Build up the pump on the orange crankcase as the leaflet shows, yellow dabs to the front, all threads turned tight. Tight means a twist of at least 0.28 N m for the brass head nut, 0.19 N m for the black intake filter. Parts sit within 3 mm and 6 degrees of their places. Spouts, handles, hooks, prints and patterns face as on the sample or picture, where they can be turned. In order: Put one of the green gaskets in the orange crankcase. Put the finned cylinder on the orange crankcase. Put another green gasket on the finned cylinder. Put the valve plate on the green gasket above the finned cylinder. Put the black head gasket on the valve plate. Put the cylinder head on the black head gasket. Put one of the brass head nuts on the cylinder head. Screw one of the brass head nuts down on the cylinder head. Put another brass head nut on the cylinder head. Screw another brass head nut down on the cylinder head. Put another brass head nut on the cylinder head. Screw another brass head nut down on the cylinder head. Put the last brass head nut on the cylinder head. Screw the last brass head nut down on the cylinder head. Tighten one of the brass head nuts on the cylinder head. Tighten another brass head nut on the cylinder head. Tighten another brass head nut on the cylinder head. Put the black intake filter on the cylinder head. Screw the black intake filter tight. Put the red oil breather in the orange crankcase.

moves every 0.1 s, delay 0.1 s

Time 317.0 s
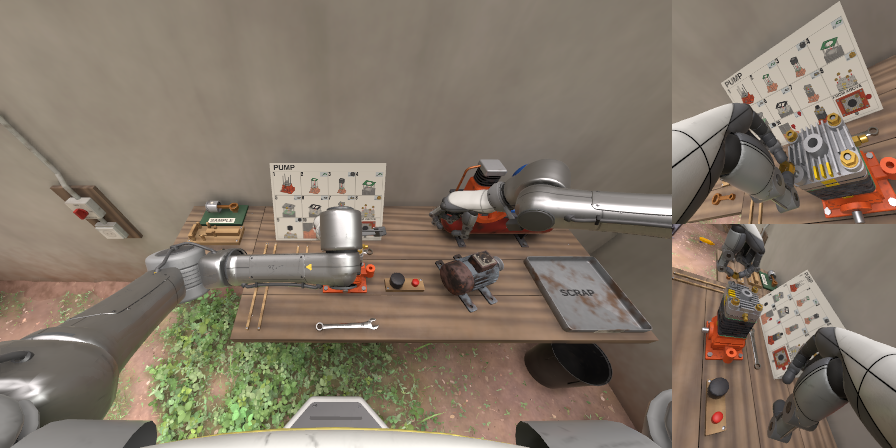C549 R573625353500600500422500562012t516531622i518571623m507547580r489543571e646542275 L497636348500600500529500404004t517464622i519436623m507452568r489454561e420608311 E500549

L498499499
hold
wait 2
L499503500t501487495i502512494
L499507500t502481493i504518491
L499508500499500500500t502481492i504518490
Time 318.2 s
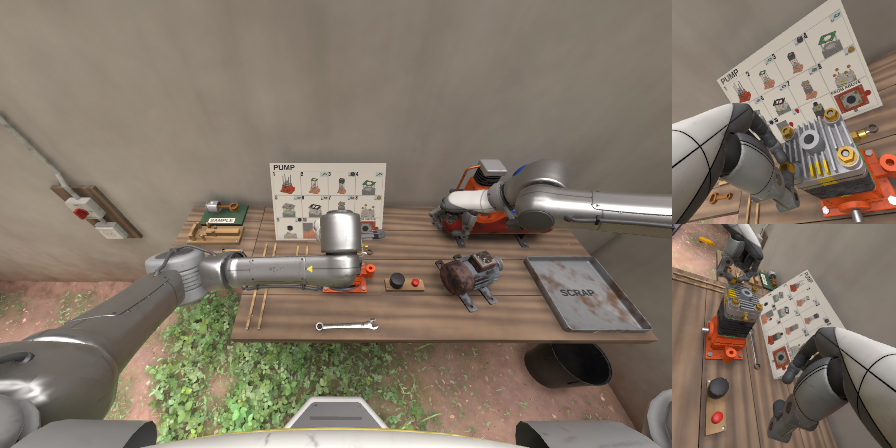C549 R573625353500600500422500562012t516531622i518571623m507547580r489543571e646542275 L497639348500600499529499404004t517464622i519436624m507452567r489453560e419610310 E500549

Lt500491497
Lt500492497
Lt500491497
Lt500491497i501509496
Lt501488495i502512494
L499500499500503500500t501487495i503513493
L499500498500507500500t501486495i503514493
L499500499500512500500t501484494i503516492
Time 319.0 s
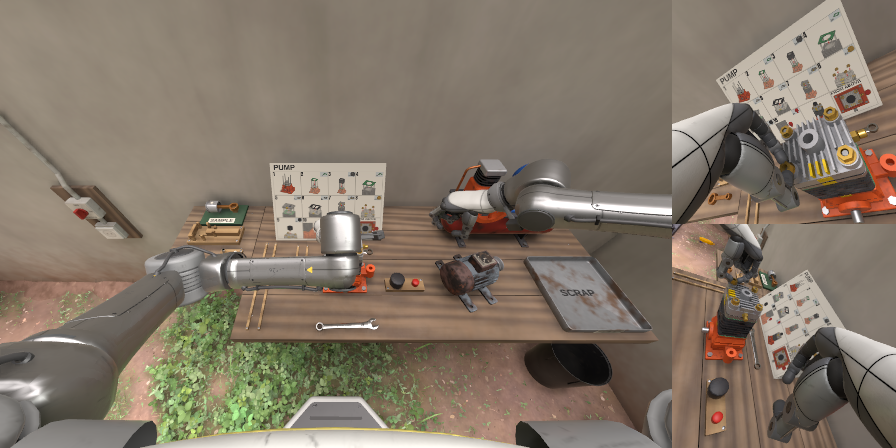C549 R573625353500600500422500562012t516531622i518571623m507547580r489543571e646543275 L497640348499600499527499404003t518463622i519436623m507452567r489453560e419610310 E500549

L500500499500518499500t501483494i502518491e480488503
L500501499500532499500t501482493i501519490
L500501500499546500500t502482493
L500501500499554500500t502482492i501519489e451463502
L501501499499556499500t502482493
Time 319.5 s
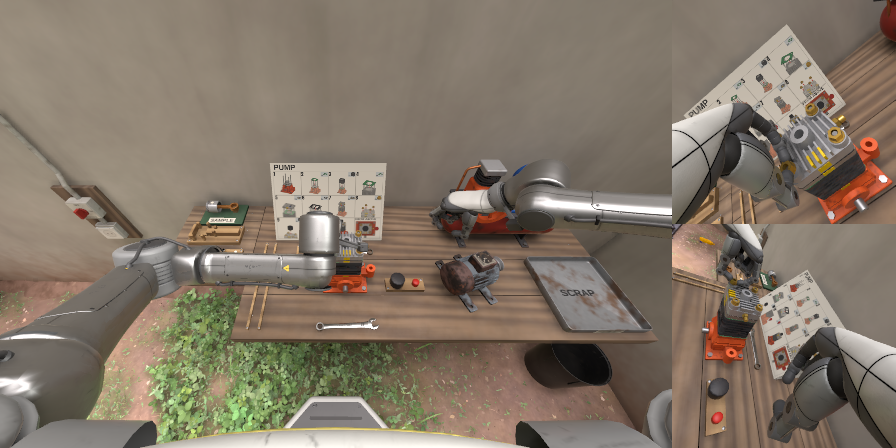C549 R573625353500600500422500562012t516531622i518571623m507547580r489543571e646543275 L497640349499600500483500401002t518463622i524437624m507452567r489453560e406602312 E500549

L500500499499555499500t502482493
L499500499499555499500t502481493e475446512
L499501499499554499500t502481493
L499501499499553499500t502481493
L499501499499549499500t502481493e517439526
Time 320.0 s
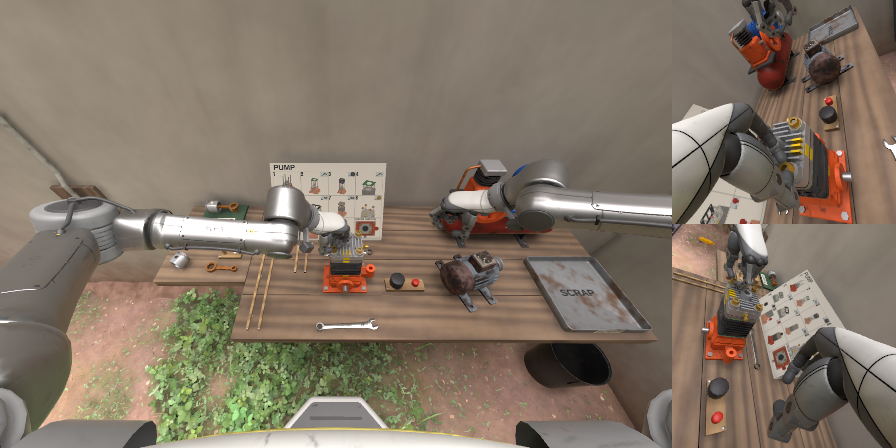C549 R573625353500600500422500562012t516531622i518571623m507547580r489543571e646543275 L498640348499600499409499459003t517463622i519436624m507452567r489453560e391577316 E500549

L498501500500546500500t502481493
L498501500500547500500t502481493
L499501500500551500500t502481493
L499500499499554500500t502482493
L499500499499556500500t502482493
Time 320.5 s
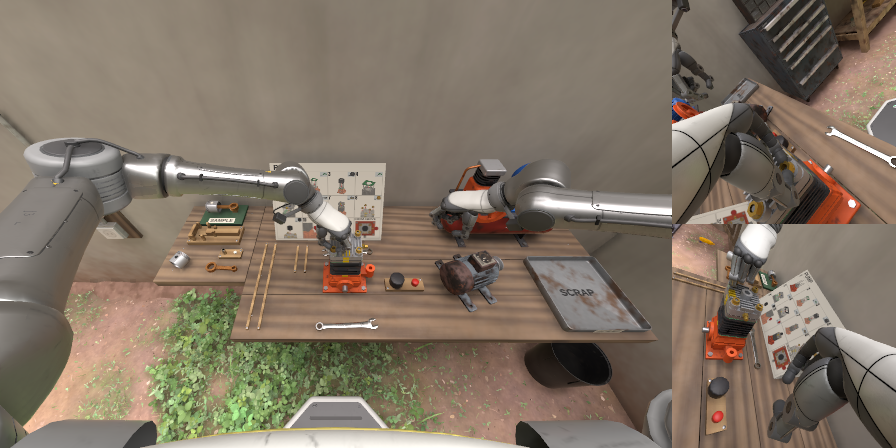C549 R573625353500600500422500562012t516531622i518571623m507547580r489543571e645543275 L497640349500600500409500542002t518462622i519436624m507452567r489453560e401560327 E500549

L500501499499556501500t502482493
L499501498500556501500t502483493e556504513
L499500498500542501500t502483493
L499500499500522501500t502482493
Lt502482493
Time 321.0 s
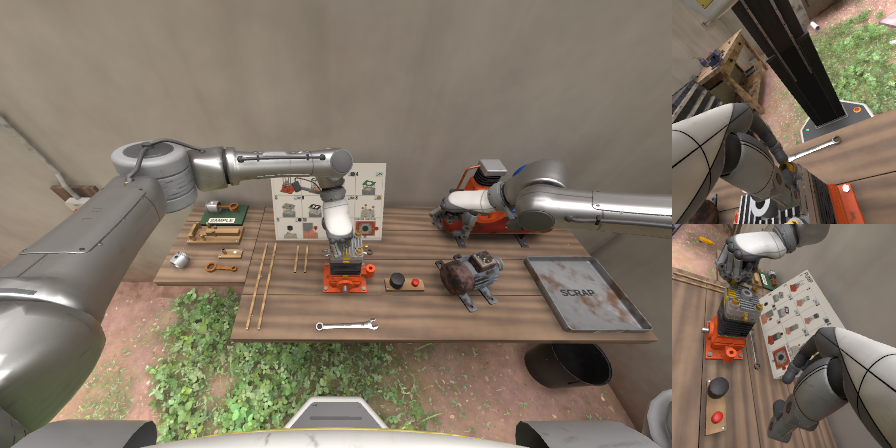C549 R573625353500600500422500562012t516531622i518571623m507547580r489543571e645542275 L498640348500600499478501597002t518462622i518436624m507452567r489453560e424564333 E500549

Lt502482493
Lt502483493i504519489
Lt501492497i502510495
Lt500501500i500500501
Li500499500
Lt500501500
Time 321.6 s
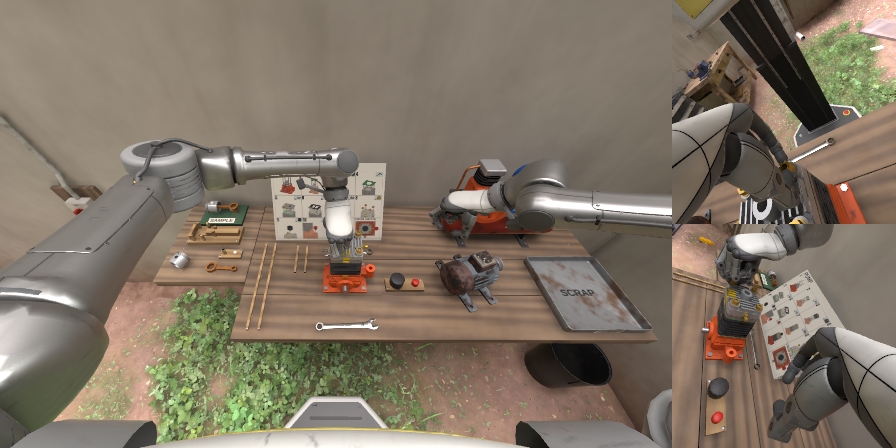C549 R573625353500600500422500562012t516531622i518571623m507547580r489543571e646542275 L498640348500600499483501599003t517463622i519436624m507452567r489453560e426564333 E500549

Lt500501500i500499500
L499499499t500502500i500498500
Lt499505500i499494500m500500501r500501501
Lt499506500i499493499m500501506r500502505
Lt499504500i499496499r500503507
Lm500500506r500503507
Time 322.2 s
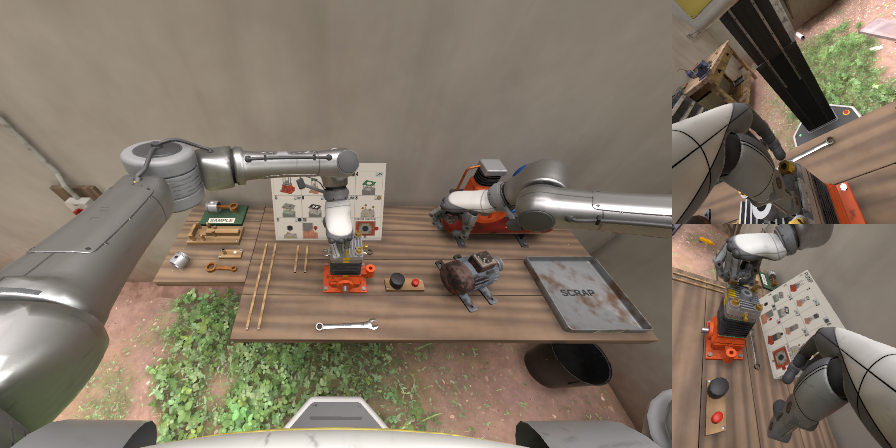C549 R573625353500600500422500562012t516531622i518571623m507547580r489543571e646542275 L498640348499600499483501599012t517469622i518428624m507452571r489455563e426564333 E500549

Lm500500507r500501506
Lr500500504
R497500499500498500500 L499497498m499500505
R490500498500492500500 L498489498500498500500r500500501
R481500498500485500500 L496482499500494500500m500500501r500500501
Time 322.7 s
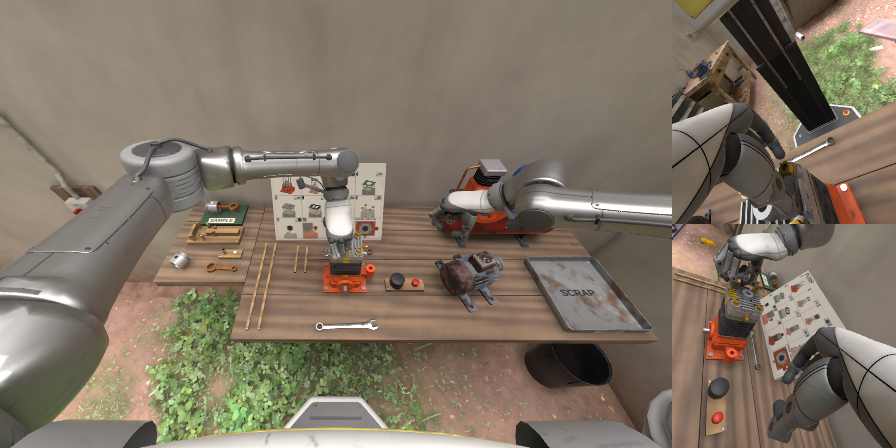C549 R573626353500600500420500560012t516531622i518571623m507547580r489543571e645542275 L498639348499600499483501599013t516470622i518428623m507453580r489457571e426564333 E500549

R471501497501476500500 L487480501500484499500
R464502497500470499500 L477483501500475499500e460487493
R459501497500466499500 L468487501500468500500
R458501496500464500500 L465489502500466500500
R458502496500463500500e471517542 L464491502500464499500
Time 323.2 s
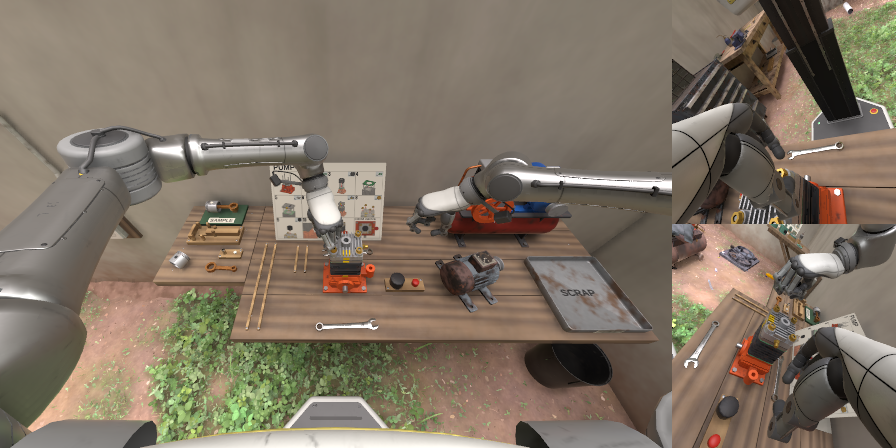C549 R557627352500600500401500517012t516531622i518571623m507547580r489543571e639545288 L489631349499600500448500585013t516470622i518428623m507453580r489457571e410558330 E500549

R459502496500464500500e465515544 L464492502500464499500
R459502496500464500500 L463494501500464499500
R459502496500464500500 L463495501500465499500e455487471
R459503497500463499500 L463496501500465500500e457484469
R459503497500464499500 L464495502500465500500e462484468
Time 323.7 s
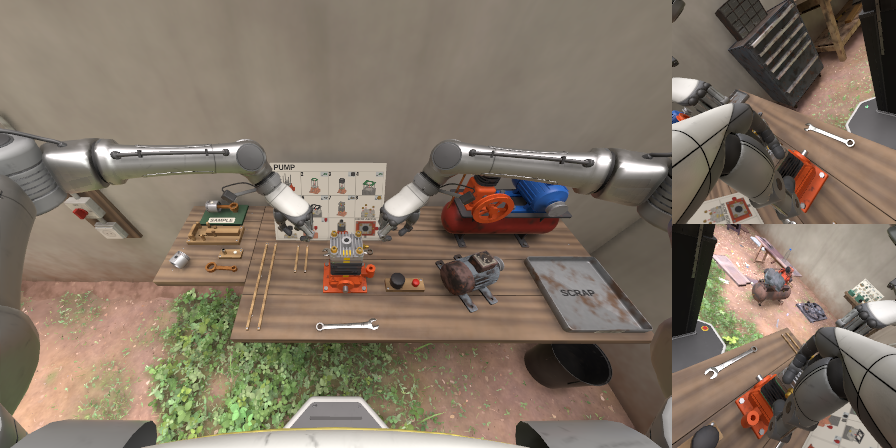C549 R536628350500600501411500454012t516531622i518571623m507547580r489543571e623553308 L471628351500600500407500538013t516470622i518428623m507453580r489457571e383551316 E500549

R459503496500464499500 L464496502500465500500e465484467
R459503496500464500500 L464496502500465500500
R460504496500464500500 L464496502501464500500
R461505497500464500500 L465496501501465500500
R461506496501464499500e435506521 L468496501500467499500
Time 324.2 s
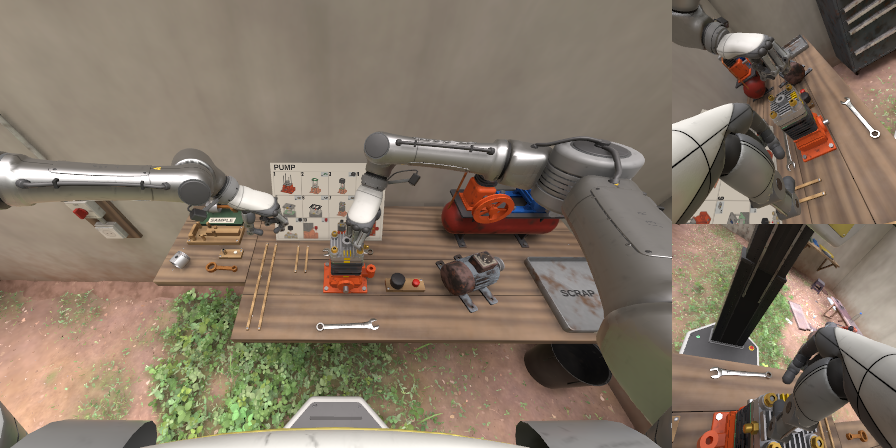C549 R516631349499600500457500410012t516531622i518571623m507547580r489543571e596560325 L452626352500600500403500476013t516470622i518428623m507453580r489457571e366543299 E500549

R462508496501465499500e433505517 L473497500500471499500
R465510497501467500500e438506511 L479498500500478500500
R472513497500472500500 L487498500501485500500
R485515498500482500500 L495499500501492500500
R495515499501491500500 L500499500
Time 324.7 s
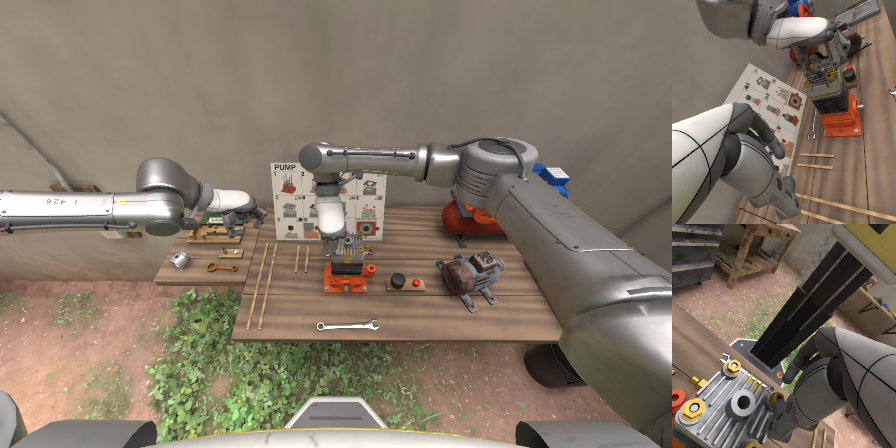C549 R499636348500600499512499401012t516531622i518571623m507547580r489543571e567563333 L441625353501600500420501440013t516470622i518428623m507453580r489457571e357544286 E500549

R501510499 L502499500500500501500
hold
L501499498
hold
hold
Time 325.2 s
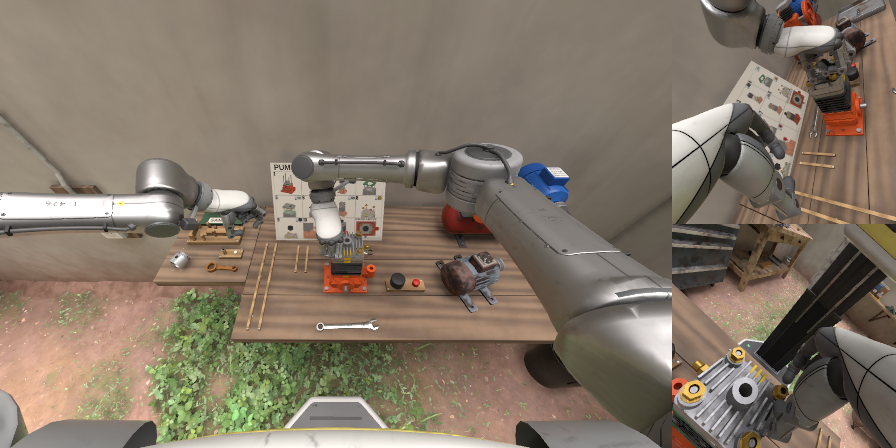C549 R498640348500600500517500401012t516531622i518571623m507547580r489543571e562566332 L441625353500600500421500439013t516470622i518428623m507453580r489457571e357544286 E500549

hold
R503499499 L503499499
hold
hold
hold
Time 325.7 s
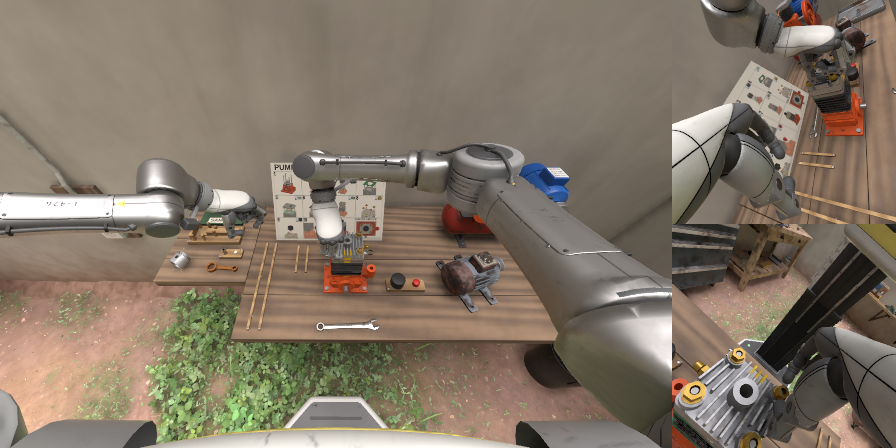C549 R498640348500600500517500401012t516531622i518571623m507547580r489543571e563566332 L441625353500600500421500439013t516470622i518428623m507453580r489457571e357545286 E500549

hold
Rt500504500i500497500
R501499498500502499500t501505500i501495500
R501499498500505499500t501505500
R501499499500511500500t501505500i501495500
R502499500501527501500t500502500i500495500
R502499499501544501500t500499500e536502496
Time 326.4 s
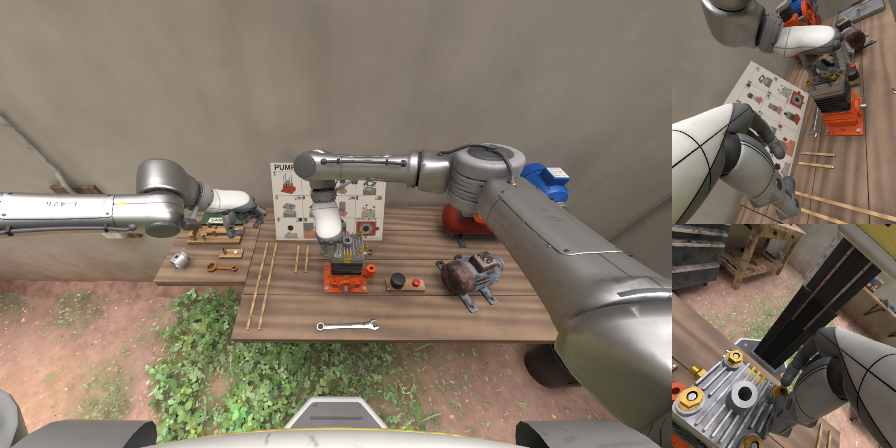C549 R498640348501600500509500400004t517536623i519566624m507547580r489543571e564566332 L441625353500600500421500439013t516470622i518428623m507453580r489457571e357545286 E500549

R503499499500553501500t500504499i500497499
R502499500500555501500t501511497i501493496m500500497r500500497
R502499500500556501500t502516494i503488493e550499487
R502500500501556501500t502515494i503487493m500500497r500500497
R503500499501553501500t501515494i502486493m500500497r500500497
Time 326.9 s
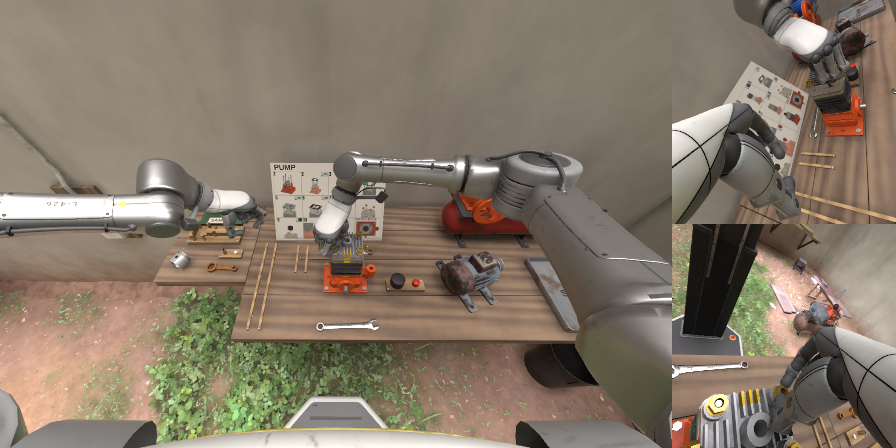C549 R498640348502600500430502429002t518538622i519564624m507548577r489543569e586566328 L441625353500600500421500439013t516470622i518428623m507453580r489457571e356545286 E500549

R503500499501551501500t501514495m500500497r500500497
R503500498501550502500t501514495m500500497r500500497e532512482
R502500498501549502500t501514495m500500497r500501497
R502500497501550502500t501513496i503485493m500500497r500501497
R501500497501552501500t501513496m500500497r500501497
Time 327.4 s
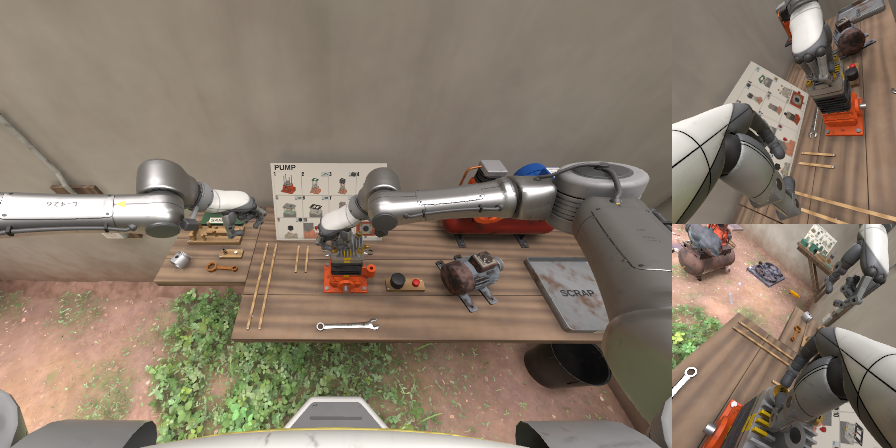C549 R499640349502600500401502511000t518539622i519564623m507548573r489544564e604569320 L441625354500600500421500439013t516470622i518428623m507453580r489457571e357545286 E500549

R501500497502555501500t501513495m500500497
R501501497502556501500t501513495m500500497r500501498
R501501497502556501500t501513495m500501498
R500501498501556500500t500513495r500502499
R500501498501542500500t500513495i502485492
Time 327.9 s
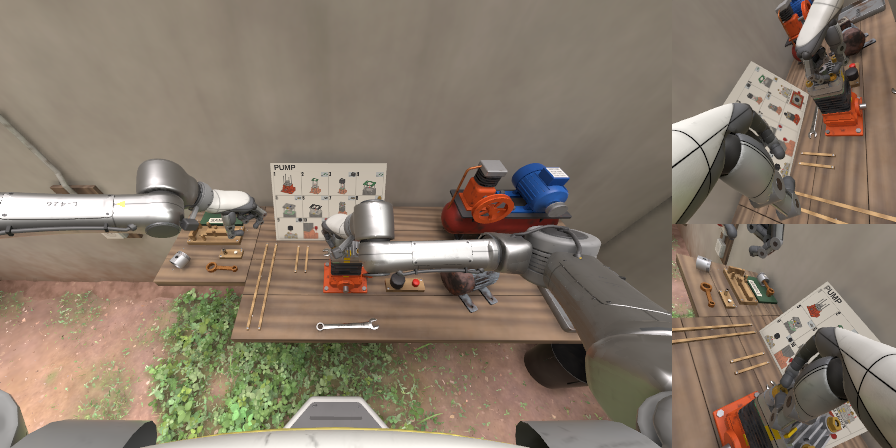C549 R499640348500600500451500587000t518539622i519564624m507548568r489545561e599597310 L441625354500600500421500439013t516470622i518428623m507453580r489457571e356545286 E500549

R500501498501521499500t500513495
R501501498501506499500t501513495
Rt501513495
Rt501513496i503486493
Rt500506498i501493497
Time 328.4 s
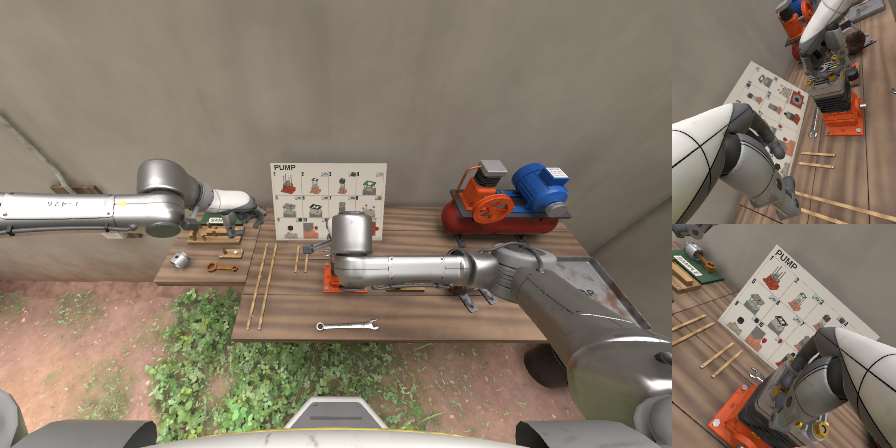C549 R499639348500600500487500599001t518539622i519564624m507549568r489547560e589605309 L441626354500600500421500439013t516470622i518428623m507453580r489457571e357545286 E500549

R501501498501499498500t500499500i500499500
R500499498501497498500i500501500
R500497499501495499500t500499500
R501496499500481499500t500499500i500500499e517484504
R502497499500462499500t500498500i500501500e534469506
R502498500499448499500t499495500i499505500m500500501r500499501
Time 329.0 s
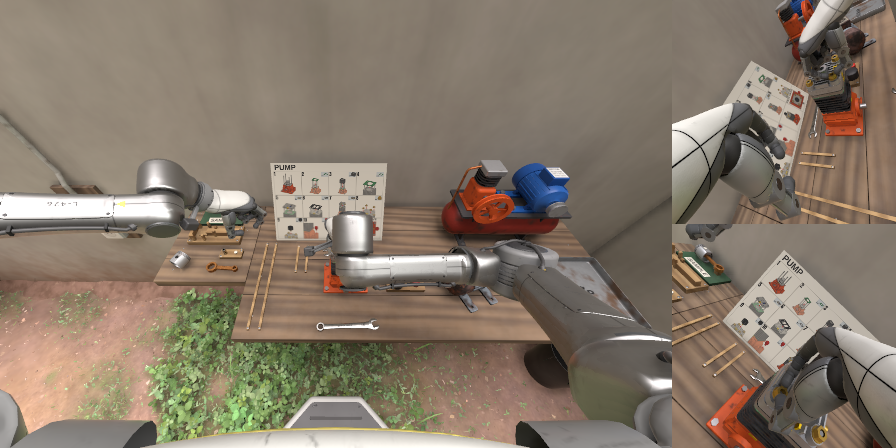C549 R499639348502600501476499597003t518538622i519566624m507549568r489547560e592603310 L441626354500600500421500439013t516470622i518428623m507453580r489457571e357545286 E500549

R502499500498443500500t499495500i499504500m500499506r500498505
R501498500498442500500r500497507
R500498500498441500500m500500506r500497507
R500497500498444501500m499500506r500499506
R500497501498449501500m499499506
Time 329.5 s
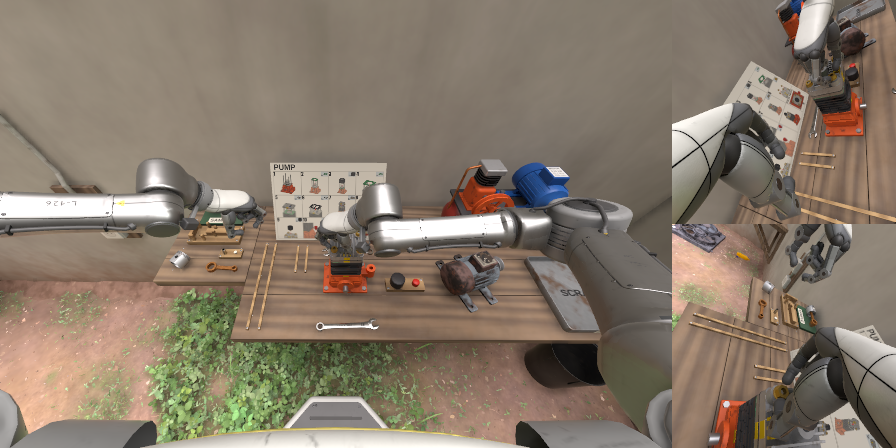C549 R499639348504600502406503535010t517532622i518570624m507548574r489544567e605577317 L441625354500600500421500439013t516470622i518428623m507453580r489457571e356544286 E500549

R500497501498451500500m500500502
R499497500498448500500m500500502r500500501
R498498498498445500500
R498499497497443500500
R499500497498442499500
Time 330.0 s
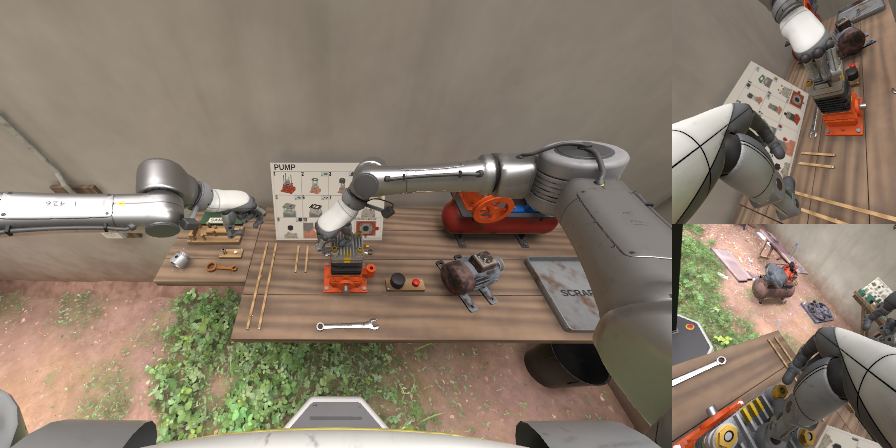C549 R499639349502600503415503447010t517532622i518570624m507547580r489543571e592562327 L441625353500600500421500439013t516470622i518428623m507453580r489457571e357544286 E500549

R499500497498442498500e441504513
R499500497499442498500
R500500497499442498500e442497508
R501500498499448498500
R501499499499468498500
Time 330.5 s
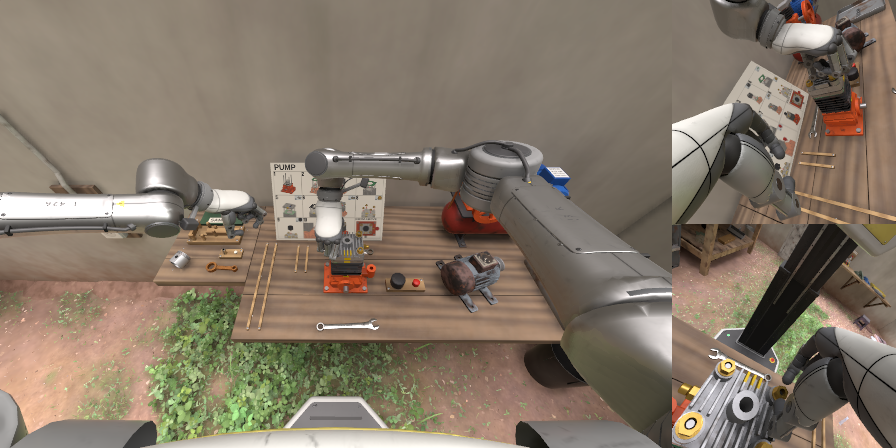C549 R498639348501600502499502400010t517532622i518570624m507547580r489543571e567564332 L441625353500600500421500439013t516470622i518428623m507453580r489457571e357544286 E500549

hold
hold
R502500498
Rt500502500i500498500
R500500498500499500500t501504500i501495500
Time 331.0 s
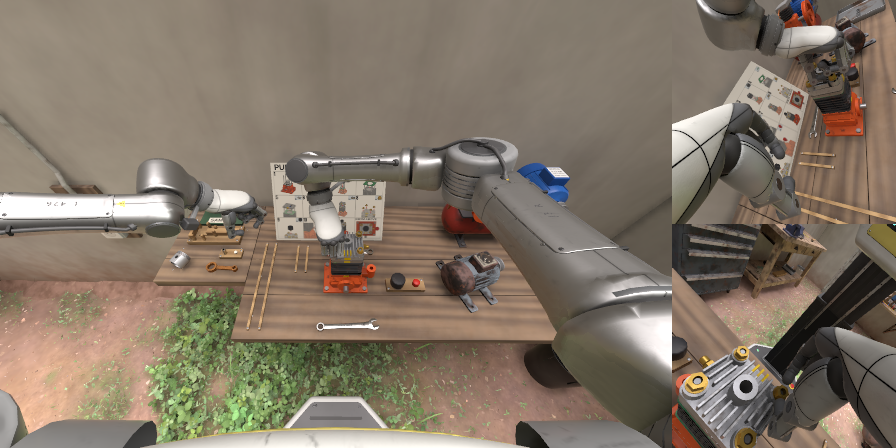C549 R498640348502600501527501404010t517532622i518570624m507547580r489543571e560564333 L441625353500600500421500439013t516470622i518428623m507453580r489457571e357545286 E500549

hold
R501499499501503500500t501504500i501495500
R502499499501513500500t500504500i500495500
R502499499501532500500t500501500i500495500e522503498
R502500500501549501500t500503499i500496498
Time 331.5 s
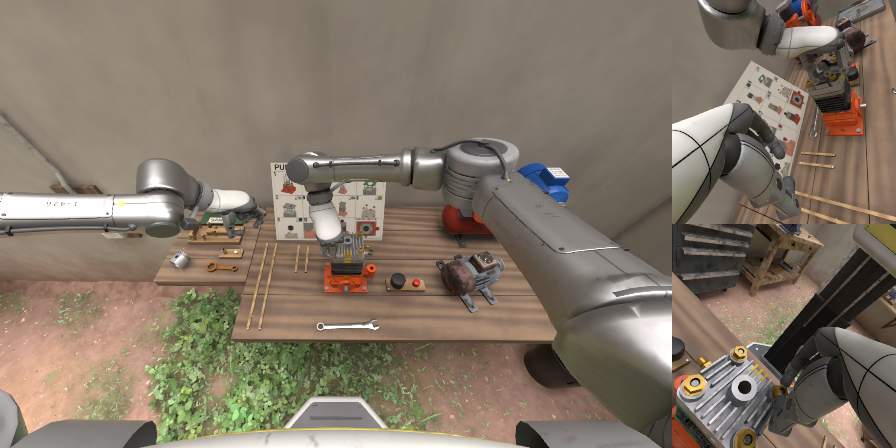C549 R498640348502600502521502402003t517536622i519565624m507547580r489543571e561564333 L441625353500600500421500439013t516470622i518428623m507453580r489457571e357545286 E500549

R503499500501556502500t501509497i502492495m500500497r500500497e548502494
R503499500501558502500t501515494i502487492
R503499500501558502500t501514495m500500496r500500497
R503499500502558502500t501514495i503486493m500500497r500500497e553495485
R504499499502554502500t501514495m500500497r500500497
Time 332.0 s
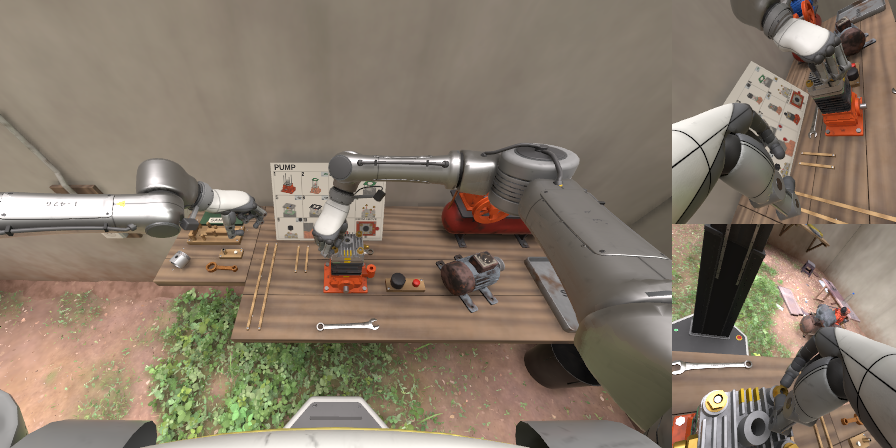C549 R498640348504600502434504425002t518538622i519564623m507547577r489543568e584564329 L441625353500600500421500439013t516470622i518428623m507453580r489457571e357545286 E500549

R504500499502551502500t501513496m500500497r500500497
R503500498501549502500t501513496m500500497r500501497e533506484
R503500497501548502500t501512496m500500497r500501497
R502501496502550502500t501512495m500500497r500501497e522550476 L502499499
R502500496503553502500t501512495m500500497r500501498e512565473
